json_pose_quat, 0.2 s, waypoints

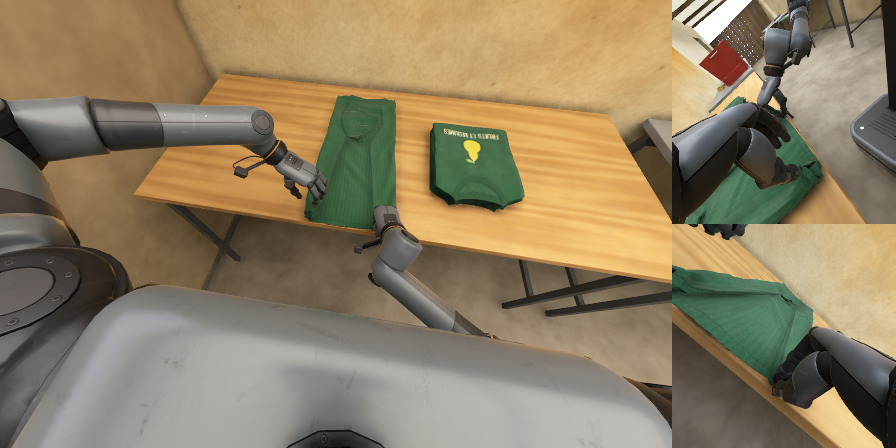R 453 -66 18, 21 3 -98, 97 11 21, 0, tips 16 29 124, 23 42 122, 6 43 122, -13 47 121. L 462 149 113, -1 -8 -100, 14 99 -9, 35, tips 16 -21 123, 26 -73 125, 6 -73 124, -15 -73 121. Base. Head 9 62. Camera 110 10 641, 47 7 -88, 16 -99 0
{"right": {"position": [0.453, -0.066, 0.018], "rotation": [0.068, 0.662, 0.742, 0.082], "gripper": 0.000, "thumb": [0.016, 0.029, 0.124], "index": [0.023, 0.042, 0.122], "middle": [0.006, 0.043, 0.122], "ring": [-0.013, 0.047, 0.121]}, "left": {"position": [0.462, 0.149, 0.113], "rotation": [0.002, -0.072, -0.997, 0.043], "gripper": 0.035, "thumb": [0.016, -0.021, 0.123], "index": [0.026, -0.073, 0.125], "middle": [0.006, -0.073, 0.124], "ring": [-0.015, -0.073, 0.121]}, "base": [0.000, 0.000, 0.000], "head": [0.156, 1.083]}

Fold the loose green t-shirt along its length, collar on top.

{"right": {"position": [0.463, -0.067, 0.027], "rotation": [0.076, 0.660, 0.742, 0.091], "thumb": [0.023, 0.072, 0.103], "index": [0.022, 0.026, 0.112], "middle": [0.006, 0.036, 0.118], "ring": [-0.013, 0.048, 0.121]}, "left": {"position": [0.465, 0.148, 0.112], "rotation": [0.004, -0.072, -0.997, 0.043], "thumb": [0.017, -0.021, 0.123], "index": [0.026, -0.074, 0.124]}, "base": [0.000, 0.000, 0.001], "head": [0.156, 1.077]}
